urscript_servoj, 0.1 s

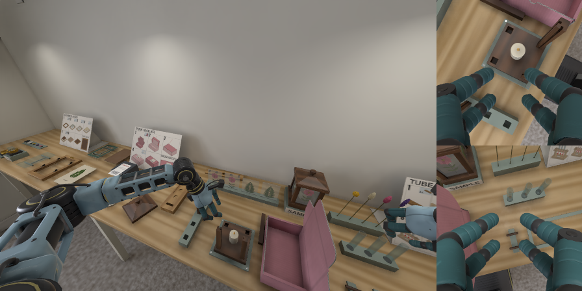R joints 62 73 -50 118 -113 89 -37, 506 -341 1140, 45 -11 -88, -24 -97 0, 23, tips 19 -19 131, 19 20 131, -19 20 131, -19 -20 131. L joints 58 62 -64 115 -98 69 -106, 467 172 1026, 18 -38 -91, -90 -43 0, 34, tips 19 25 131, 19 -25 131, -19 -25 131, -19 24 131. Torso joints 796. Base. Head 21 30. Camera 138 32 1521, 81 31 -51, 35 -94 0
servoj([1.0848, 1.2770, -0.8643, 2.0645, -1.9794, 1.5556, -0.6474]) # right
rq_move(201) # right
set_thumb([0.019, -0.019, 0.131]) # right
set_index([0.019, 0.020, 0.131]) # right
set_middle([-0.019, 0.020, 0.131]) # right
set_ring([-0.019, -0.020, 0.131]) # right
servoj([1.0184, 1.0860, -1.1227, 2.0089, -1.7047, 1.2104, -1.8512]) # left
rq_move(178) # left
set_thumb([0.019, 0.025, 0.131]) # left
set_index([0.019, -0.025, 0.131]) # left
set_middle([-0.019, -0.025, 0.131]) # left
set_ring([-0.019, 0.024, 0.131]) # left
set_torso([0.796])
set_base([0.000, 0.000, 0.0000])
set_head([0.3615, 0.5278])

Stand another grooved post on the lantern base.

set_thumb([0.019, -0.020, 0.131]) # right
servoj([1.0038, 1.1316, -1.1110, 2.0017, -1.8147, 1.1670, -1.5762]) # left
rq_move(180) # left
